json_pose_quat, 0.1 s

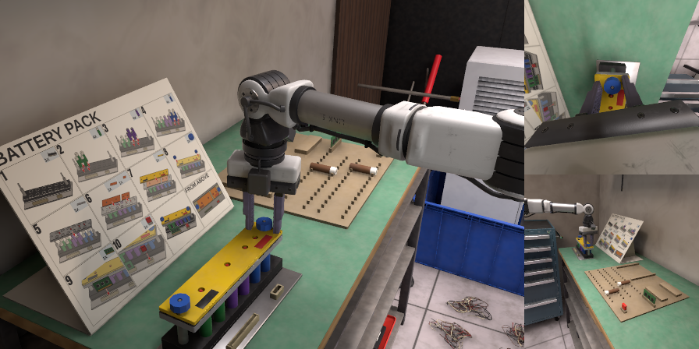R 710 246 96, 1 1 -100, -99 -14 -1, 36. Base. Camera 445 924 557, 33 -83 -45, -93 -37 0
{"arm": {"position": [0.710, 0.246, 0.096], "rotation": [0.005, -0.756, 0.655, -0.001], "gripper": 0.036}, "base": [0.000, 0.000, 0.000]}

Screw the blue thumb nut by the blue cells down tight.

{"arm": {"rotation": [0.005, -0.757, 0.654, -0.001], "gripper": 0.017}}
